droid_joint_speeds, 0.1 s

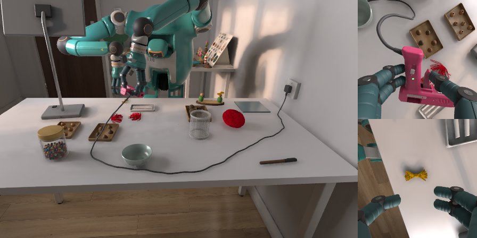R joints 55 63 -55 139 63 -93 83, 300 -192 50, 1 0 -100, 100 -1 1, 50, tips 0 -34 131, 12 33 132, -12 33 132. L joints 129 25 -121 64 -42 49 -74, 601 -47 176, 13 -23 -96, -49 -86 14, 37, tips 0 27 146, 12 -27 147, -12 -27 147. Torso joints 440. Base. Camera 1417 193 452, -90 -5 -43, -7 100 3

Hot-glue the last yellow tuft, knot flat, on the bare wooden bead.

[0.03, -0.23, -0.11, -0.16, -0.07, -0.09, 0.10, 0.61, 0.000, 0.000, 0.000, 0.000, 0.000, 0.000, 0.000, 0.000, 0.000, 0.00, 0.00, 0.00, -0.01, 0.00, 0.00, -0.01, 0.82, 0.000, 0.000, 0.000, 0.000, 0.000, 0.000, 0.000, 0.000, 0.000, 0.000, 0.000, 0.000, 0.00]
